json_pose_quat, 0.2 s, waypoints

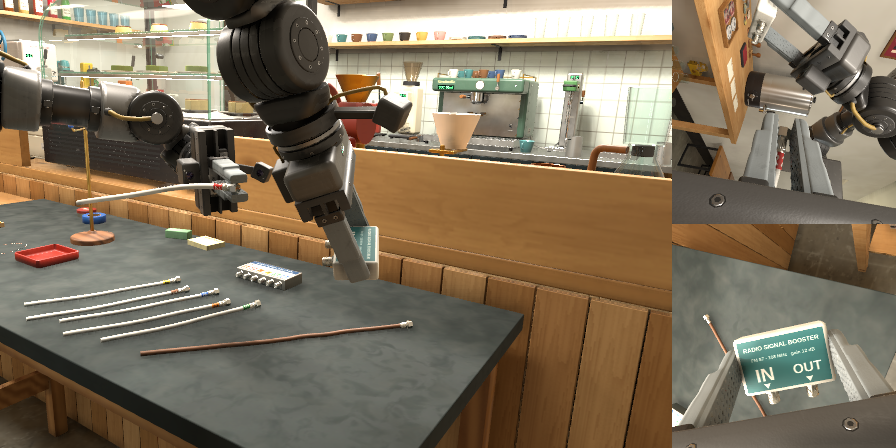R 591 -144 203, 44 -19 -88, -83 -46 -31, 69. L 591 25 245, -49 -87 -7, -9 -3 100, 12. Camera 130 -407 352, 82 52 -23, 54 -84 4
{"right": {"position": [0.591, -0.144, 0.203], "rotation": [0.037, -0.820, 0.517, -0.245], "gripper": 0.069}, "left": {"position": [0.591, 0.025, 0.245], "rotation": [0.666, 0.700, -0.208, -0.150], "gripper": 0.012}}

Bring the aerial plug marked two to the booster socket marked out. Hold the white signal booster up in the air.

{"right": {"position": [0.568, -0.148, 0.223], "rotation": [0.045, -0.786, 0.561, -0.256], "gripper": 0.060}, "left": {"position": [0.557, 0.011, 0.253], "rotation": [0.709, 0.634, -0.107, -0.290], "gripper": 0.000}}
